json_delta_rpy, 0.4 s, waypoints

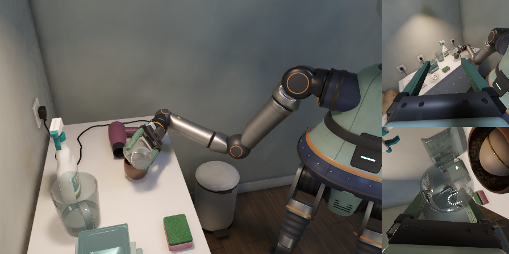R 391 -596 134, 97 24 -5, -17 49 -86, 75. L 326 69 426, 15 -98 -14, -98 -12 -16, 80. Camera 963 -95 729, -74 -41 -54, -50 86 3

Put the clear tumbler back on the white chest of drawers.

{"right": {"position": {"x": 11.0, "y": 14.9, "z": -18.8}, "rotation": {"roll": -19.7, "pitch": 14.1, "yaw": -2.5}, "grip": 0.80}, "left": {"position": {"x": -0.1, "y": 0.3, "z": 0.0}}}
